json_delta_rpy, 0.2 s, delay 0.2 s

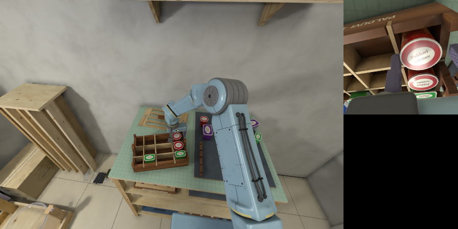R 549 264 82, 0 0 -100, 26 -96 0, 64. Camera 22 196 740, 73 10 -68, 13 -99 0

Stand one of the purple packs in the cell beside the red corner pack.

{"arm": {"position": {"x": 0.6, "y": -0.7, "z": 10.2}}}
